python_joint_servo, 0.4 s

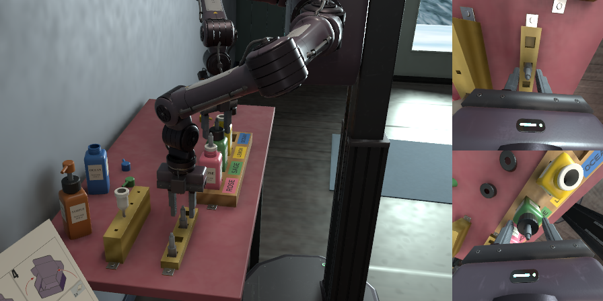R joints 96 -1 -106 105 -73 1 68, 324 71 151, 0 0 -100, -80 -60 0, 61. L joints 92 72 -122 109 -61 -9 29, 385 356 63, 0 0 -100, -100 10 0, 34. Torso joints 771. Base. Camera 227 1405 762, 5 -89 -45, -100 -6 1
right.servo_j([1.673, -0.011, -1.843, 1.840, -1.276, 0.020, 1.192])
right.gripper.move(0.061)
left.servo_j([1.609, 1.257, -2.121, 1.898, -1.071, -0.153, 0.501])
left.gripper.move(0.034)
torso.move(0.771)
base.move(0.000, 0.000, 0.000)

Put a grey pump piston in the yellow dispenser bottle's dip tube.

right.servo_j([1.675, -0.012, -1.847, 1.840, -1.272, 0.021, 1.192])
left.servo_j([1.603, 1.251, -2.124, 1.891, -1.063, -0.153, 0.500])
left.gripper.move(0.006)
